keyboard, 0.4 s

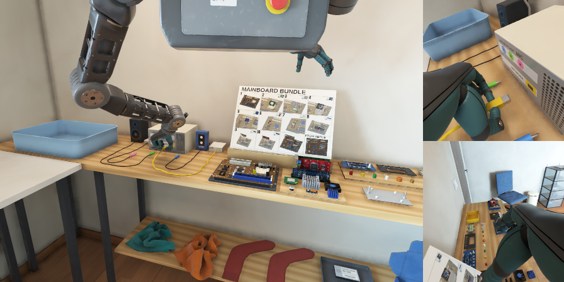R 375 23 980, 43 80 42, 74 -5 -68, 96, tips 15 -12 123, 21 106 124, 4 106 125, -13 107 122. L -209 400 1124, 12 96 27, 92 0 -40, 4, tips 19 -33 107, 19 -57 108, 6 -45 63, -10 -44 55. Camera 1257, 1 30 95, 100 -2 0

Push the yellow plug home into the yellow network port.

L> d2 f1 w10 x4
